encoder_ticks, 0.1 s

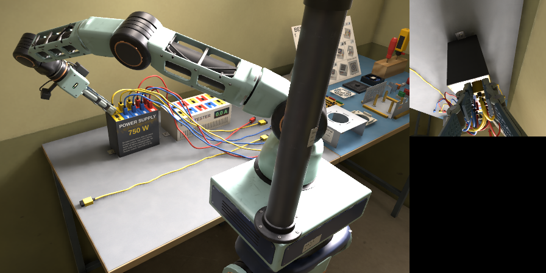R joints -42 68 -21 45 -15 90 123, 599 206 167, 2 -64 -77, 100 1 2, 22. Torso joints 440. Base. Camera -370 523 717, 67 -49 -55, -56 -82 4
1567,2821,1805,2555,1881,3068,3444,22,440,0,0,2048

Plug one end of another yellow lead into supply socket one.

1565,2825,1806,2539,1882,3082,3443,35,440,0,0,2048
